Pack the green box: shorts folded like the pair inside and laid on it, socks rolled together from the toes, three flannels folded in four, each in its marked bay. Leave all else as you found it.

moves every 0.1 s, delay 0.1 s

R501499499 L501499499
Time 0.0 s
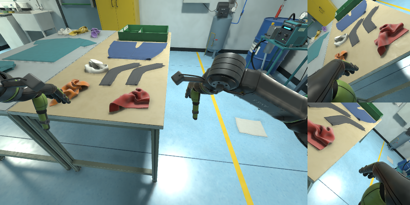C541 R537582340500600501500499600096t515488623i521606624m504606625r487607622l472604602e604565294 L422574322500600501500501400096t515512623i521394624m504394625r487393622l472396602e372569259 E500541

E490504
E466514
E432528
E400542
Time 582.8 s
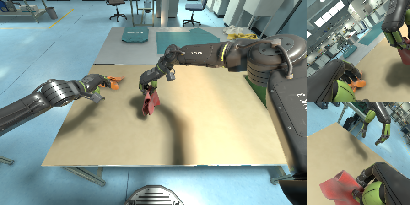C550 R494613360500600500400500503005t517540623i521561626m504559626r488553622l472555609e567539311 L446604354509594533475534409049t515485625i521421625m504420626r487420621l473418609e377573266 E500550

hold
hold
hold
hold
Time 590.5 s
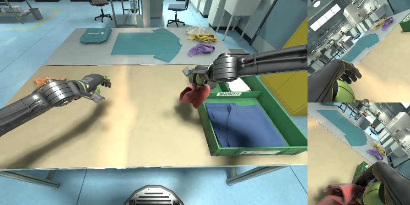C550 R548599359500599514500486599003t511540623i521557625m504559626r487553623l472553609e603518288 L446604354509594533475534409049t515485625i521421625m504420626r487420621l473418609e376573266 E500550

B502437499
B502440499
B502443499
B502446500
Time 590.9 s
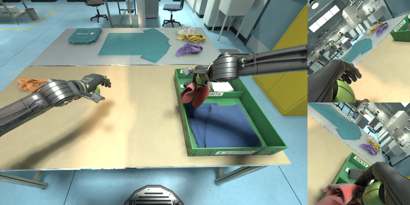C550 R548599359500599514500486599003t511540623i521557625m504559626r487553623l472553609e603518288 L446604354509594533475534409049t515485625i521421625m504420626r487420621l473418609e376573266 E500550

B502450500
B501455500
R498498498500500500500 B501459499
R498498498 B501464500
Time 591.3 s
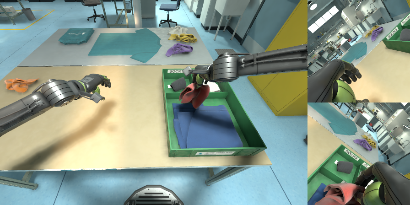C550 R548599359500599514500486599003t511540623i521557625m504559626r487553623l472553609e603518287 L445604354509594533475534409049t515485625i521421625m504420626r487420621l473418609e376573266 E500550

B501469500
B501475500
B500480499
B500486500
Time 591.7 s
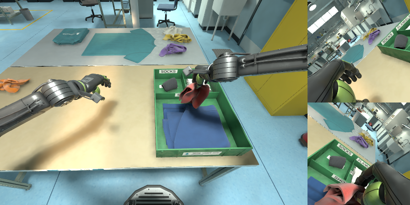C550 R548599359500599514500486599003t511540623i521557625m504559626r487553623l472553609e604518288 L445604354509594533475534409049t515485625i521421625m504420626r487420621l473418609e377573266 E500550

B500492500
B501495500
B506489500
B515477500
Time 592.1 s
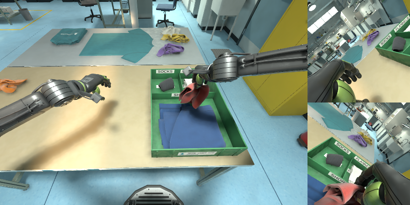C550 R548599359500599514500486599003t511540623i521557625m504559626r487553623l472553609e603518288 L445604354509594533475534409049t515485625i521421625m504420626r487420621l473418609e376573266 E500550

B523465500
B526458499
B525458499
B521465499
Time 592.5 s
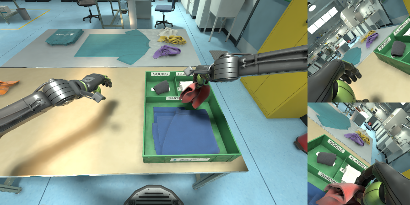C550 R550598359501599514500486599003t511540623i521557625m504559626r487553623l472553609e609519290 L447604355509594533476535409049t515485625i521421625m504420626r487420621l473418609e382574270 E500550

B514478500
R491494494
hold
hold
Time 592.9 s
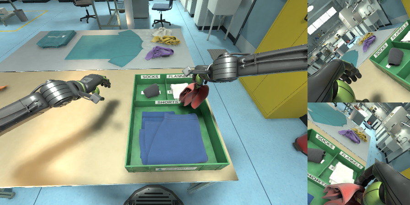C550 R546599357499599514500486599003t511540623i521557625m504559626r487553623l472553609e601518286 L444603353508594533475534409049t515485625i521421625m504420626r487420621l473418609e373573263 E500550

hold
hold
hold
hold
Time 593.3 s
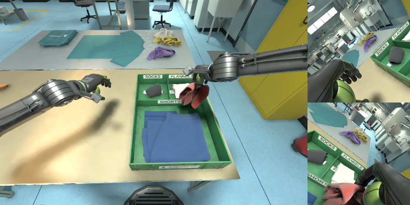C550 R548598359501599514500486599003t511540623i521557625m504559626r487553623l472553609e605518288 L446604354509594533475534409049t515485625i521421625m504420626r487420621l473418609e377574267 E500550

hold
hold
hold
hold
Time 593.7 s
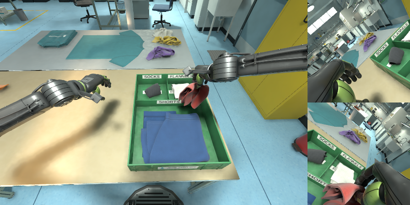C550 R548598358500599514500486599003t511540623i521557625m504559626r487553623l472553609e604518287 L446604354509594533475534409049t515485625i521421625m504420626r487420621l473418609e376573266 E500550

hold
hold
hold
hold
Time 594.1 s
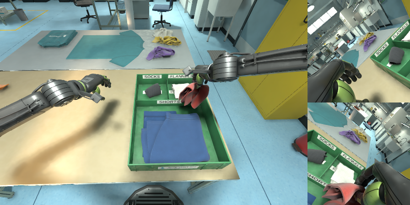C550 R548598359500599514500486599003t511540623i521557625m504559626r487553623l472553609e604518288 L446604354509594533475534409049t515485625i521421625m504420626r487420621l473418609e376573266 E500550

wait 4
R501500499 L501500499
R500505499e499507501 L501505499e501507501
R500514499e499515501 L501513499e501515501
R501521498e499521501 L500521499e501521501
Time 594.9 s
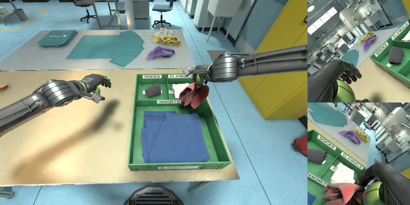C550 R548599359500599514500486599003t511540623i521557625m504559626r487553623l472553609e604518288 L446604354509594533475534409049t515485625i521421625m504420626r487420621l473418609e376574266 E500550

R501523499e500524502 L500524499e501523500
R500522499e500523502 L500523499e501522500
R500519499e499520501 L501519499e501520501
R500514499e499516499 L501513499e500518502
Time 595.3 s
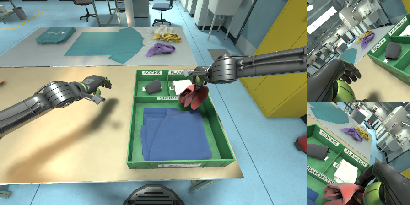C550 R548600359500599514500486599003t511540623i521557625m504559626r487553623l472553609e604520288 L446606354509594533475534409049t515485625i521421625m504420626r487420621l473418609e377574266 E500550

Re499509498 Le500511502
L500499499
R501498499
hold
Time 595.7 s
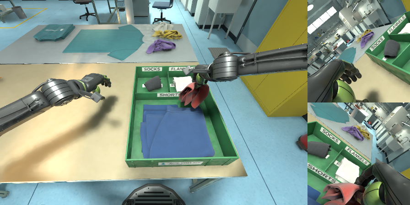C550 R548598359500599514500486599003t511540623i521557625m504559626r487553623l472553609e604518288 L446603354509594533475534409049t515485625i521421625m504420626r487420621l473418609e376573266 E500550

hold
hold
hold
hold
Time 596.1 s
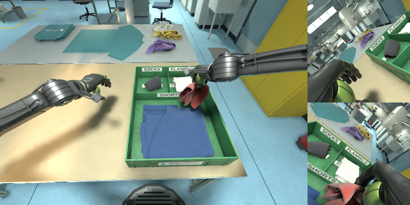C550 R548598359500599514500486599003t511540623i521557625m504559626r487553623l472553609e604518288 L446604354509594533475534409049t515485625i521421625m504420626r487420621l473418609e376573266 E500550

R500501507499500499500e497505506
R501503516497500497500e494510511
R502504520497500496500e492512513
R502504520497500496500e493513512
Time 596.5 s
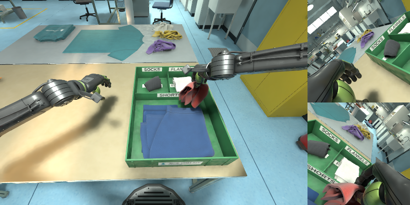C550 R548599362502599512500488599003t511539623i521557625m504559626r487553623l472553609e603520290 L446604354509594533475534409049t515485625i521421625m504420626r487420621l473418609e376573266 E500550

R502503520497500496500e493514512
R501503519497499497500e492515512
R501505518498500498500e493518512
R500506518499500499500e493517511
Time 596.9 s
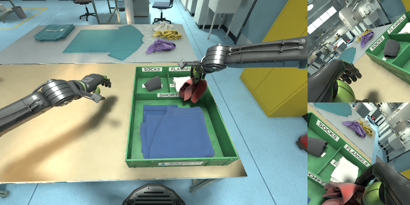C550 R549601371508599507499493600003t511539623i521557625m504559626r487553623l472553609e599526295 L446604354509594533475534409049t515485625i521421625m504420626r487420621l473418609e377573266 E500550

R500507518499500499500e490513511
R500507519499500499500
R500506519499500499500
R500506518
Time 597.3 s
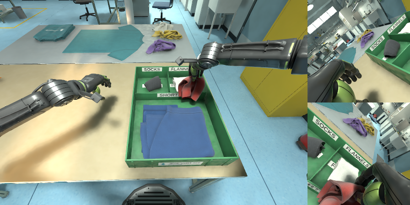C550 R549605379510599504499496600003t511539623i521557625m504559626r487553623l472553609e595532300 L446604354509594533475534409049t515485625i521421625m504420626r487420621l473418609e376573266 E500550

R500508518
R500510518
R500510518
R500510518
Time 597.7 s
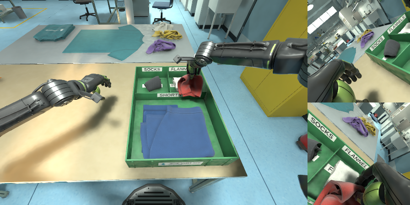C550 R549608387510599503499497600003t511539623i521557625m504559626r487553623l472553609e590536304 L446604354509594533475534409049t515485625i521421625m504420626r487420621l473418609e377573266 E500550

R500510518
R500510518
R500511516501500501500
R500511514502500501500e486514506
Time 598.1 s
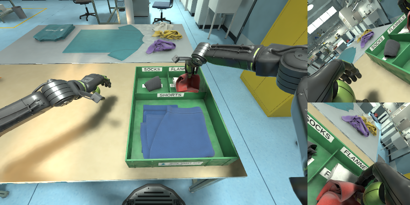C550 R549614396510599503499497600003t511539623i521557625m504559626r487553623l472553609e584543307 L446604354509594533475534409049t515485625i521421625m504420626r487420621l473418609e377573266 E500550

R500511514503500501500e485513506
R500510514503500501500e486514504
R500511514503500502500e486516505
R500511513503500502500
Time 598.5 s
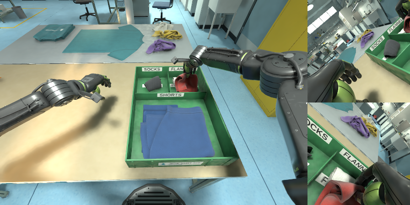C550 R548618402509599506498494600003t511539623i521557625m504559626r487553623l472553609e578548310 L446603354509594533475534409049t515485625i521421625m504420626r487420621l473418609e377573266 E500550

R501506507
hold
hold
hold
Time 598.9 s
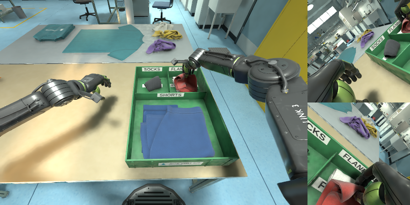C550 R548622406507599508499492600003t511539623i521557625m504559626r487553623l472553609e575552310 L446604354509594533475534409049t515485625i521421625m504420626r487420621l473418609e377573266 E500550

hold
R500501504501502501500
R500504509501504502500
R498506511500504502500
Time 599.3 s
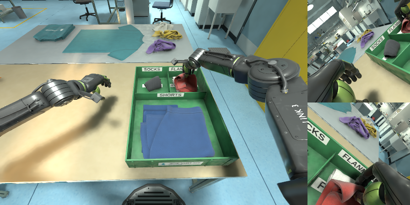C550 R548622407507599509499491600003t511539623i521557625m504559626r487553623l472553609e574553311 L446604354509594533475534409049t515485625i521421625m504420626r487420621l473418609e377573266 E500550

R499506510500505503500
R499506507501505504500
R501506505502504504500
R501506504502504504500
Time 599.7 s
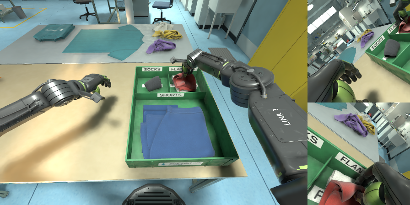C550 R548626412503600508507491599003t511539623i521557625m504559626r487553623l472553609e565560312 L446604354509594533475534409049t515485625i521421625m504420626r487420621l473418609e377573266 E500550

R501507503502504504500
hold
R500501499501501501500
R501499498
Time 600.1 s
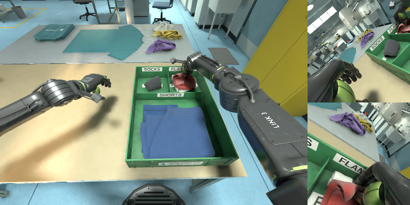C550 R548628414498599510512490599003t511539623i521557625m504559626r487553623l472553609e560565312 L446604354509594533475534409049t515485625i521421625m504420626r487420621l473418609e377573266 E500550

hold
hold
hold
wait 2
R501499497
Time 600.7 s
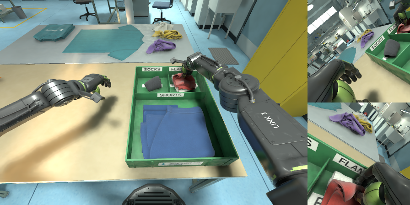C550 R548628414498599511512490599003t511539623i521557625m504559626r487553623l472553609e560565312 L446604354509594533475534409049t515485625i521421625m504420626r487420621l473418609e377573266 E500550

hold
hold
hold
R501498497t506516494i499490496m500493497l500501500
R501498496t505507497i499496498m500496498r500503499l500505500
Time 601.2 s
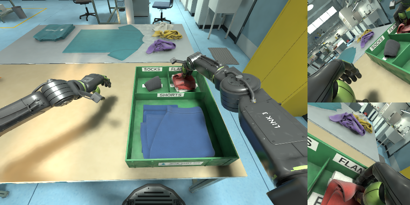C550 R548629414498599511512489599003t511539623i521557625m504559626r487553623l472553609e561564312 L446604354509594533475534409049t515485625i521421625m504420626r487420621l473418609e377573266 E500550

Rt505497501i500502500m500500499r500507499l500508500
R501498497t504492501i500505500m500503499r500508499l500508500
R501498497t504491501i500507500m500505499r500509500l500508500
R501498496t503492501i500506500m500506500l500507500
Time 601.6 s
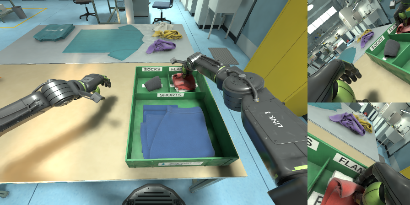C550 R548628414498599511512489599008t513536624i521559625m504560626r487558621l472559609e563563312 L446604354509594533475534409049t515485625i521421625m504420626r487420621l473418609e377573266 E500550

Rt501492500i500506500m500506500r500506500l500507500
Ri500504500m500505500r500505500l500506500
R501498496t499495500i500504500m500504500r500506500l500506500
R501497496i500504500m500504500r500505500l500505500
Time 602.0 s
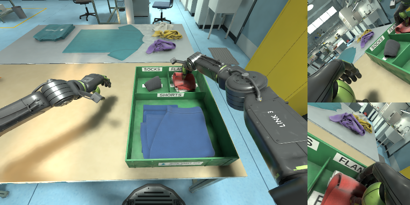C550 R548628413498599511512489599025t516527625i521567625m504567625r487566621l472568609e564563312 L446604354509594533475534409049t515485625i521421625m504420626r487420621l473418609e377573266 E500550

R502492496500499500500
R502486495500498501500t500498500i500503500m500502500r500502500l500502500
R502482495501498501500
R503483495501498501500t500498500i500502500m500502500r500502500l500502500
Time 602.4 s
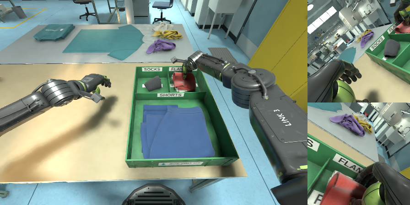C550 R548625412497599511511489599033t515523625i521571625m504572625r487572622l472574609e568559311 L446604354509594533475534409049t515485625i521421625m504420626r487420621l473418609e377573266 E500550

R502483495501497501500t500498500
R502483494t500498500i500501500m500502500r500502500l500502500
R505482489501498501500t500498500e519481496
R508481482500497501500t500498500i500502500m500502500r500501500l500502500
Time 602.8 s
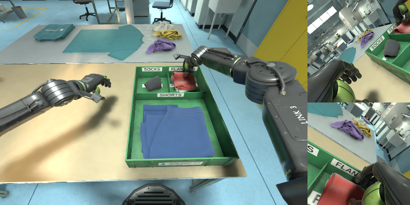C550 R548618411496599513508488599038t515521625i521573625m504574625r487574622l472576609e575554311 L446604354509594533475534409049t515485625i521421625m504420626r487420621l473418609e377573266 E500550

R510480479500497501500m500501500
R509481478500497501500t500498500i500502500m500502500r500502500l501502500
R508480478500497501500
R508480479500497501500t500498500i500501500
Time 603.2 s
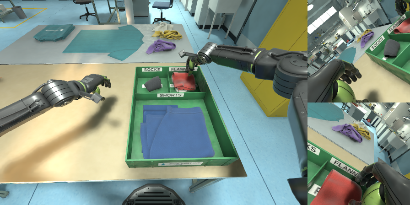C550 R551611403494599513504487599041t515519625i521575625m504575625r487576622l472578609e587545306 L446604354509594533475534409049t515485625i521421625m504420626r487420621l473418609e376573266 E500550

R508481479500497501500m500501500l500501500
R508482480500497501500
R505488487500498500500
R502495495
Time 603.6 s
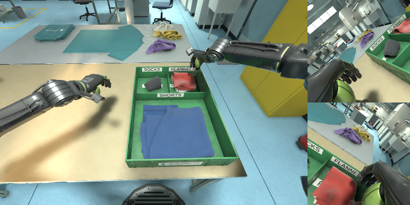C550 R555603395493599514500486599044t515517625i521576625m504577625r487577622l473579609e597539300 L446604354509594533475534409049t515485625i521421625m504420626r487420621l473418609e376573266 E500550

hold
hold
hold
hold
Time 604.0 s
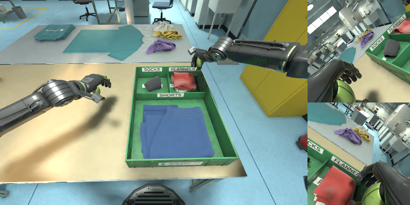C550 R555602394493599513499486599044t515517625i521576625m504577625r487577622l473579609e598538299 L446604354509594533475534409049t515485625i521421625m504420626r487420621l473418609e377573266 E500550

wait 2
R500499500
hold
R500499499
hold
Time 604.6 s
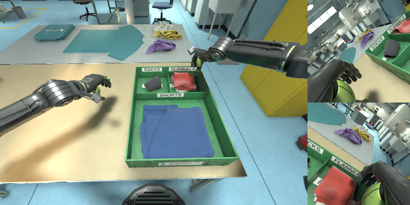C550 R555602394493599513499487599044t515517625i521576625m504577625r487577622l473579609e598538300 L446604354509594533475534409049t515485625i521421625m504420626r487420621l473418609e376573266 E500550

R497504503499500499500t500497500i500503500m500502500r500503500l500503500e491501505
R492513510497500498500e478506514
R487520516495500497500t500495500i500505500m500505500r500505500l500504500
R486522518494500497500
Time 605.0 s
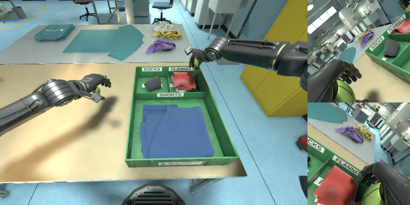C550 R553605397495599510499490599049t515515625i521579625m504579625r487579622l473582609e594539302 L446603354509594533475534409049t515485625i521421625m504420626r487420621l473418609e376573266 E500550

R485521518494500497500t500495500i500505500m500505500r500505500l500503500
R486521518494500497500l500503500
R489520512496500497500
R495517504
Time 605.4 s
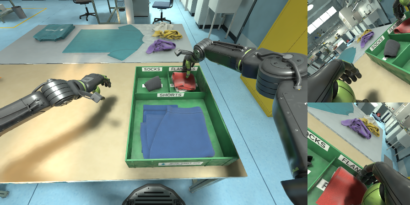C550 R547615405499600500498500600059t514510625i521584625m504584625r487585622l472586609e578548310 L446603354509594533475534409049t515485625i521421625m504420626r487420621l473418609e377573266 E500550

R500514499
R502513498
R502514498
R501514498 L501499499
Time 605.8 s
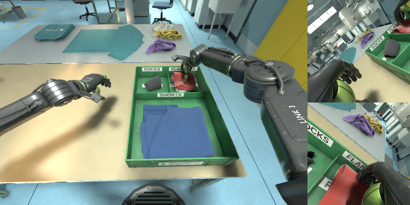C550 R546621405500600500498500600060t514509625i521584625m504584625r487585622l472587609e573554311 L446603354509594533475534409049t515485625i521421625m504420626r487420621l473418609e377573266 E500550

R500515498
R501514498
R501511496
R501505493
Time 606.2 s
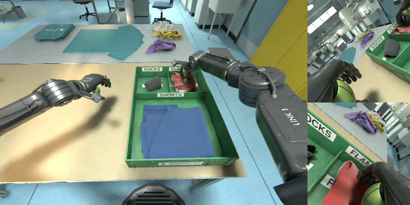C550 R546629405500600500498500600060t514509625i521585625m504585625r487585622l472587609e571558311 L446604354509594533475534409049t515485625i521421625m504420626r487420621l473418609e377573266 E500550

R501501491e506493499
R501499491i500499500
R501499491m501499500
R501500491i499498500
